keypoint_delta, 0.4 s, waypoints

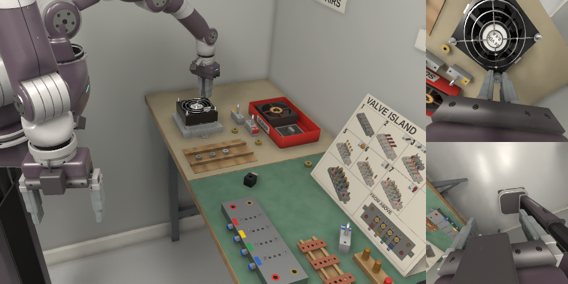R -237 500 532, 0 100 0, -100 0 -7, 94. L -13 698 1401, 0 100 0, -79 0 61, 18. Base. Camera 799, 1 55 84, 100 -2 0

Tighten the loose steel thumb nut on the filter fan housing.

R500500500 L500499500532501497470501504 B500500500
